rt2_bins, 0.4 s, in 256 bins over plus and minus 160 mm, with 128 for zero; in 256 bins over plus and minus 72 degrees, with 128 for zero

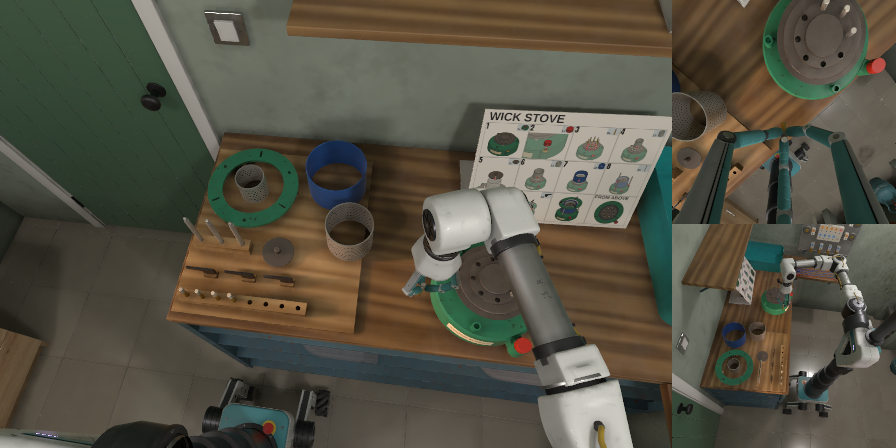R 397 -433 1064, -1 1 -100, -97 -26 0, 6, tips 0 -9 199, 8 5 200, -8 5 200. Base. Camera 109 -331 1893, 44 10 -89, 14 -99 -4

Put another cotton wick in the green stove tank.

0 137 52 128 128 129 121 255 128 128 128 128 128 128 128 128 128 128 128 128
